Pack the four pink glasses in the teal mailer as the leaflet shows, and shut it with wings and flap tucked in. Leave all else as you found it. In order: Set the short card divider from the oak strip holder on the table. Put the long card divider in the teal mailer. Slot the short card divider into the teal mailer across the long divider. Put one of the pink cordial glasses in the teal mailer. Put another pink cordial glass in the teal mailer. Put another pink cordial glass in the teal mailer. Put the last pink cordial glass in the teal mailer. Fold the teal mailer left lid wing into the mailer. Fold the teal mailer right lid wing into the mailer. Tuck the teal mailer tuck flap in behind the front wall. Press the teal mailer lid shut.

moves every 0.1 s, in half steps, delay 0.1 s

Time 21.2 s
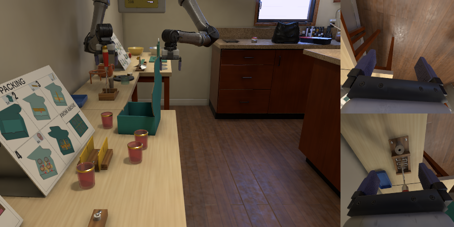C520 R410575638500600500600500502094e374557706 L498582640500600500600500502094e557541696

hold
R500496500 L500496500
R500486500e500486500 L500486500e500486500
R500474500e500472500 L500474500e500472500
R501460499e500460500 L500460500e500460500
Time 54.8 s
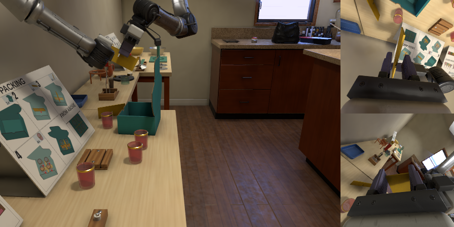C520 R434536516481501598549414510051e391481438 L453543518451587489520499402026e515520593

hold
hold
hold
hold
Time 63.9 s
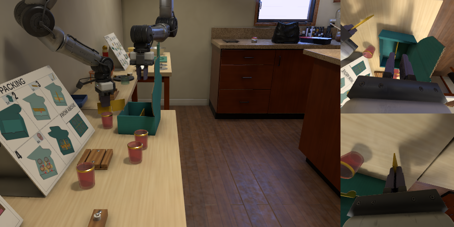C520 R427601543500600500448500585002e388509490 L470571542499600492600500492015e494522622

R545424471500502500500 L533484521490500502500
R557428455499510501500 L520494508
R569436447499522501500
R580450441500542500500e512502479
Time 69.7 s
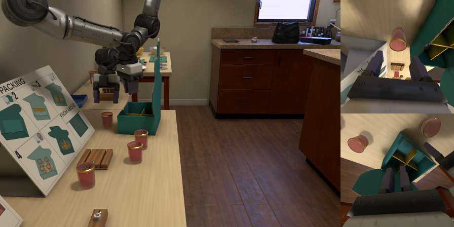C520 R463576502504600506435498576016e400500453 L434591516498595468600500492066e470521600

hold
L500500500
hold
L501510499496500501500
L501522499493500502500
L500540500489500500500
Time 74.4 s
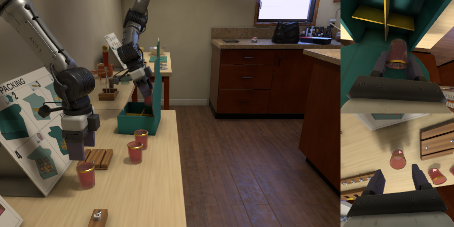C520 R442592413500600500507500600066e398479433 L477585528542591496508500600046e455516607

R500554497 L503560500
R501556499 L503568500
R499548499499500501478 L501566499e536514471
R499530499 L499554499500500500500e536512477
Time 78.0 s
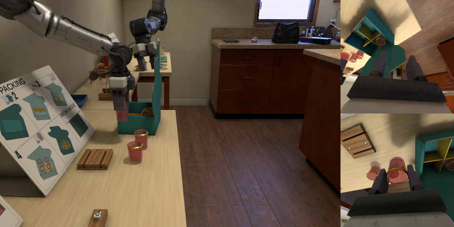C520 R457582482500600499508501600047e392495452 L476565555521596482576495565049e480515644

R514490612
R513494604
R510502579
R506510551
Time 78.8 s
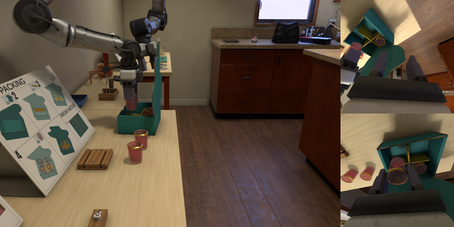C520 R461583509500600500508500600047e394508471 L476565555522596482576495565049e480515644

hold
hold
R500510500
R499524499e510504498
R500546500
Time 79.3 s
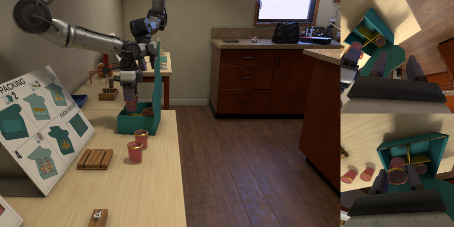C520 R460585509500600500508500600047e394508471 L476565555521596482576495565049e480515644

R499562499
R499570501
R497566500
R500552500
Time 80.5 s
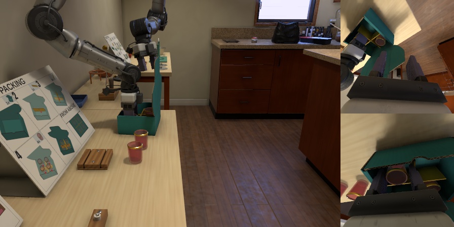C520 R460605509500600500508500600051e401513477 L476565555521596482576495565049e480515644

hold
hold
R500486500
R500472500
R500454492
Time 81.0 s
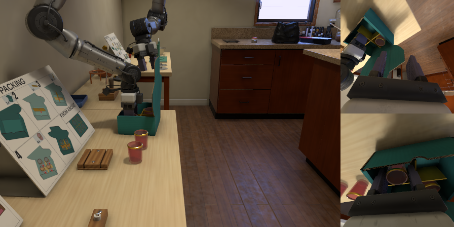C520 R460604509500600500508500600050e400512476 L476565555522596482576495565049e480515644

R501444482500500500517
R507450456499500496500
R510468429498500493500
R516484404498500490500
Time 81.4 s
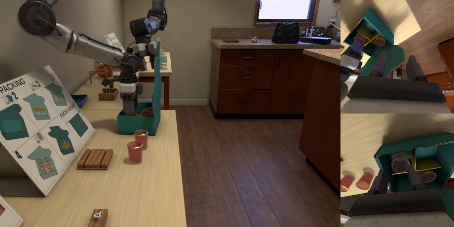C520 R461594505501600500508500600050e397509471 L476565555521596482576495565049e480515644

R518492392500500489500
R517496391500500489500e503462433
R516498392500500489500e506462436
R517498391498500487500
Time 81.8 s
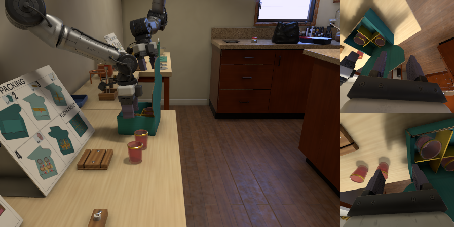C520 R464592484509600499508500600067e396502458 L476565555521596481576495565049e480515644

R518498389498500487500
R517496391498500490500
R517496394498500490500
R513496409498500490500
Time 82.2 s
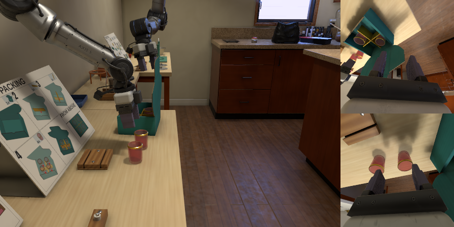C520 R468591462517599499508500600067e398495447 L476565555521596482576495565049e480515644

R509498431500500492500
R505498460
R504500482
hold
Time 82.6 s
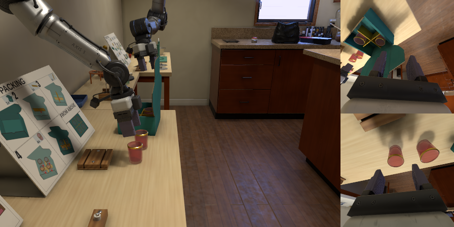C520 R470590447522597498508500600067e400490441 L476565555522596481576495565049e480515644

R500500500
hold
hold
R500510500
R500524500
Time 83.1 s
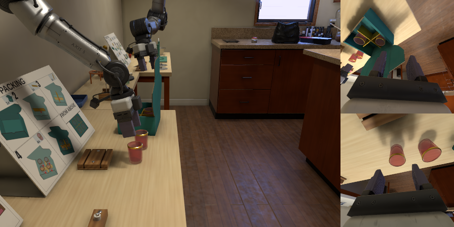C520 R470590446522597498508500600067e400490441 L476565555521596482576495565049e480515644

R501542501
R501554501
R501554501
R501546501499500499477
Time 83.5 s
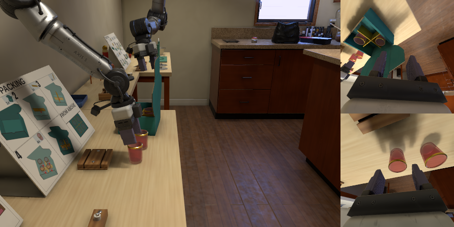C520 R471598446522597498508500600067e403495444 L476565555522596482576495565049e480515644

R501530499
R500518500
hold
hold
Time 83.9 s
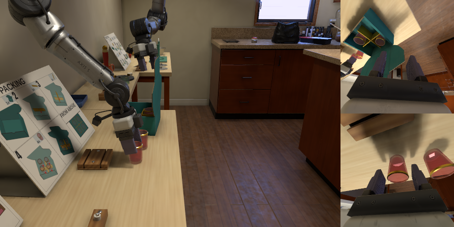C520 R471605446523597498508500600060e406499447 L476565555522596482576495565049e480515644

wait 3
R500500500500500500495
hold
hold
R500486500
R499468501
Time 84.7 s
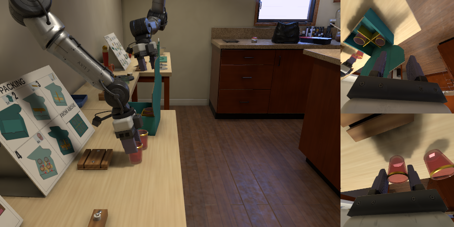C520 R471605447523597498508500600047e406499447 L476565555521596482576495565049e480515644

R492446509
R486434523
R474434550
R466442575
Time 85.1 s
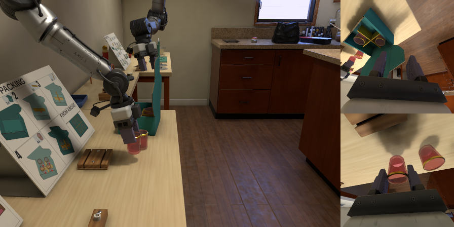C520 R469596449523597498508500600047e400494444 L476565555521596482576495565049e480515644

R466454598
R476462608
R496468613e476520541
R511476614
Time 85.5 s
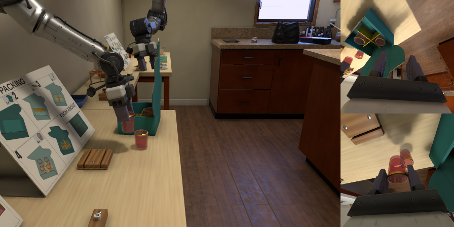C520 R463585466523597498508500600047e390491449 L476565555521596482576495565049e480515644

R527482613
R535488613
R542492608
R545496600
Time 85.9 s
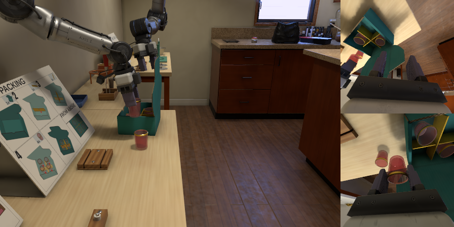C520 R467581490523597498508500600047e390500461 L476565555521596482576495565049e480515644

R536504580
R523510556
R512514528
R503512508
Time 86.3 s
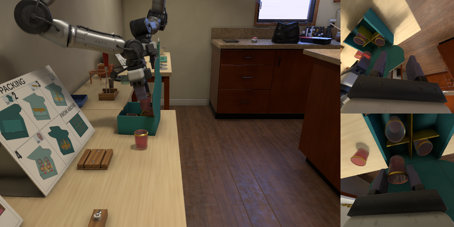C520 R474582507523597498508500600047e395509474 L476565555522596482576495565049e480515644

R500508500
hold
hold
hold
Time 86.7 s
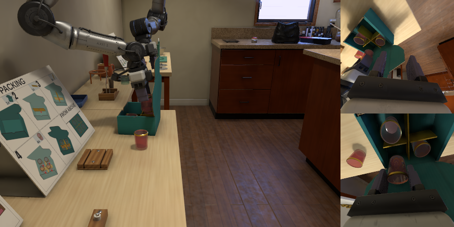C520 R475584508523597498508500600047e395510475 L476565555521596482576495565049e480515644

R500510500
R500522500
R500544500
R501560499e521512507
R501568499
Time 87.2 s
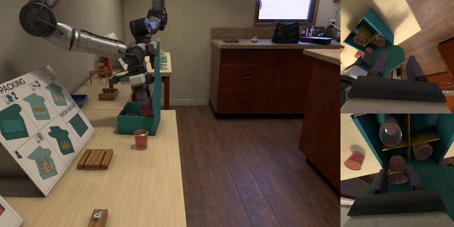C520 R475588508523597498508500600047e396511477 L476565555522596482576495565049e480515644

R500566500
R499554501
R499536501
R499520499
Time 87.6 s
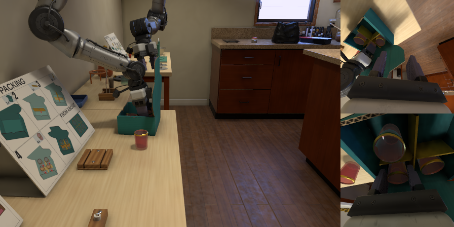C520 R475602508523597498508500600047e401514480 L476565555522596482576495565049e480515644

R499510499500500500510
R500504500500500500503
hold
hold
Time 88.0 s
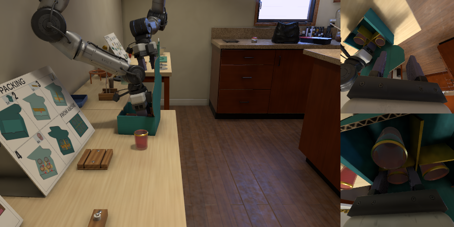C520 R475605508523597498508500600047e402514480 L476565555521596482576495565049e480515644

hold
hold
hold
R500490500
R500476500
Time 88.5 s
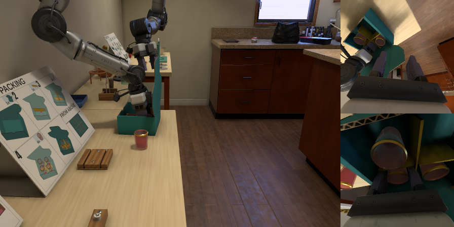C520 R475605508523597498508500600050e402514480 L476565555521596482576495565049e480515644

R497456494499498501500
R493442487500496503516
R481440468499490504500
R471450447497484509500
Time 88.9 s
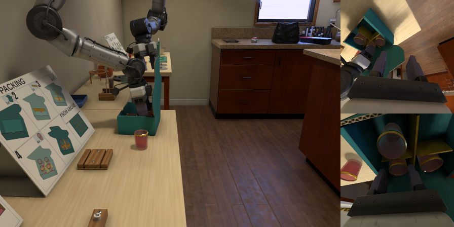C520 R474597507522598498507501600050e399512477 L476565555521596482576495565049e480515644

R459462424497476511500
R459472410496470513500
R468480401496466516500
R483488403497464517500
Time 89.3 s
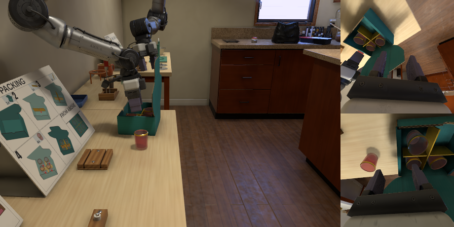C520 R467588493516599499491503600066e396503461 L476565555521596481576495565049e480515644

R510500409499464516500
R529512422499464516500
R542516446499472513500
R541516467500480508500
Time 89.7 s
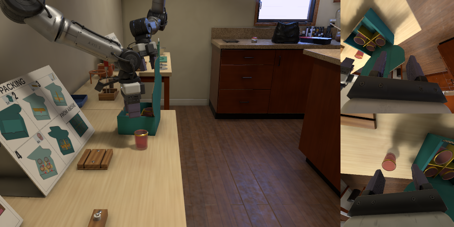C520 R468588474505600500466502594066e403497447 L476565555522596481576495565049e480515644

R527512484500490506500
R513508493500496503500
hold
R500502500
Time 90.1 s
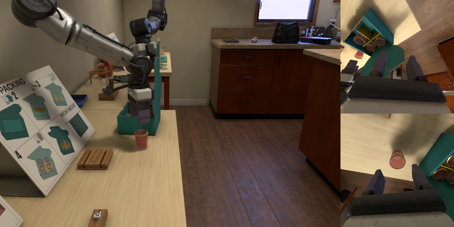C520 R474590470500600500457500590066e410499446 L476565555522596482576495565049e480515644

hold
hold
R500508500
R500522500
R501540501
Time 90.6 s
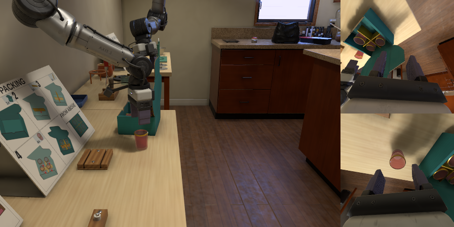C520 R474591469500600500457500590066e410499446 L476565555521596482576495565049e480515644

R500554500
R500556500
R500548500500500500478
R500532500
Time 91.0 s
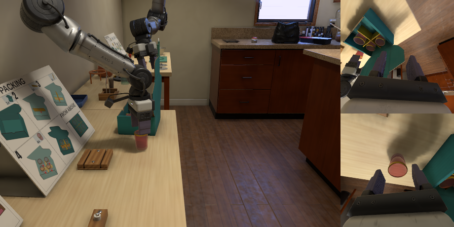C520 R474601470500600500457500590066e413504450 L476565555522596482576495565049e480515644

R500516500
hold
R500502500
hold
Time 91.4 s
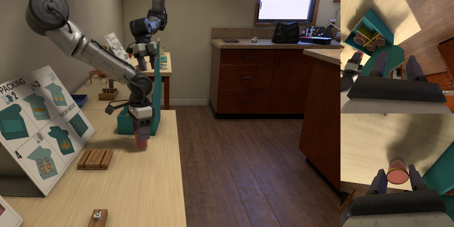C520 R474605470500600500457500590049e415505452 L476565555521596482576495565049e480515644

hold
hold
R500500500500500500495
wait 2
R500490500
R499476501
R493454502500502500500e483476475
